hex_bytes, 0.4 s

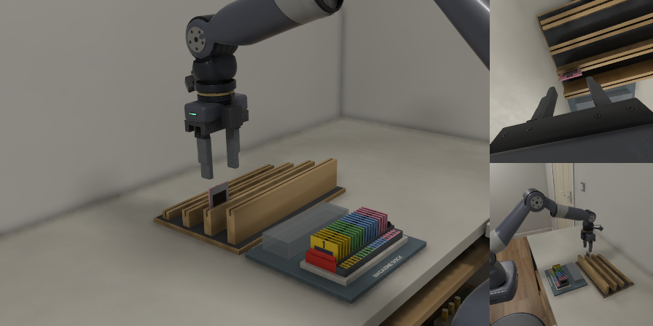R -53 325 914, 1 100 0, 65 0 76, 56. Base. Camera 458, -1 33 94, 100 3 0

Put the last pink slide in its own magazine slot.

8027F49AC80682E8027CF800800800
